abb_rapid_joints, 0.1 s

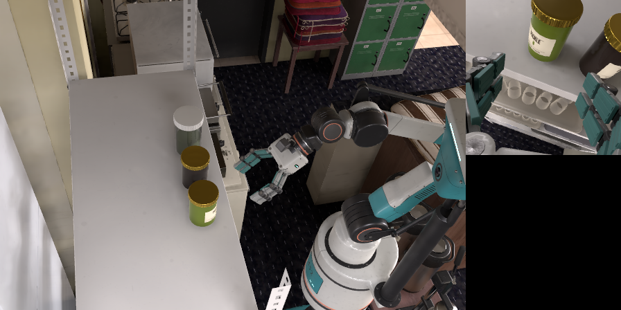R joints 7 -35 72 19 40 155, 456 1 456, 79 11 -61, 15 -99 0, 95. Torso joints 477. Camera 772 734 1502, -22 -61 -76, -97 25 8
MoveAbsJ [7.2,-34.6,72.1,19.1,40.0,155.3], vmax, fine, tool0;
g_MoveTo 94.7;
Set_torso [477.4];

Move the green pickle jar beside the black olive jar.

MoveAbsJ [7.1,-34.5,72.3,19.0,40.1,155.4], vmax, fine, tool0;
